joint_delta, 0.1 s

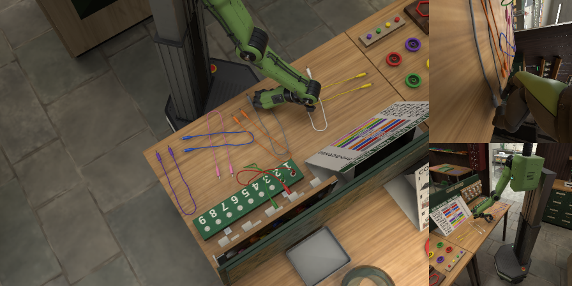R joints 20 4 33 -112 114, 257 -194 837, -53 52 -67, -70 -71 1, 9, tips 18 30 106, 18 64 108, 6 44 74, -10 41 66. Torso joints 933. Base. Camera 401 -1023 2512, -15 33 -93, 96 26 -6

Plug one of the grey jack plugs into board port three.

R539499400566499499t500501500i500499500m500500500r500500500 B500500500
